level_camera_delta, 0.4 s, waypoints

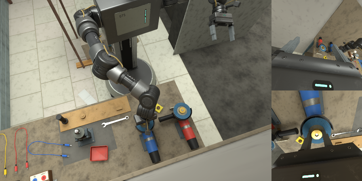R 40 954 246, 0 100 0, -94 0 -33, 35. L 429 684 596, 11 37 -92, -92 -31 -23, 110. Base. Camera 1873, -1 91 42, 100 1 0

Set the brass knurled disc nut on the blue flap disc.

R500501499500529500515 L500500499 B500500500
